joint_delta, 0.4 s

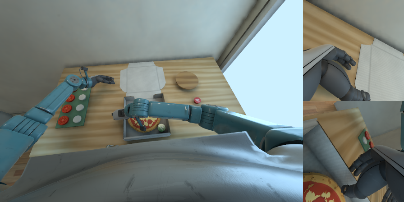R joints 38 8 -79 98 24 -54 -14, 336 127 850, 34 3 -94, -1 100 3, 34, tips 15 22 125, 21 70 126, 4 71 125. L joints 41 34 -44 59 92 -41 43, 583 202 867, 3 -91 -42, -81 -27 52, 69, tips 15 -5 124, 21 -89 125, 4 -89 125. Torso joints 378. Base. Camera 110 -7 1415, 47 -5 -88, -11 -99 0

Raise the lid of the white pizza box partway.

R494500500494491506503485t500507500i500490500m500492500 L504482502471504502480499t500500500i500500500m500500500 B500500500
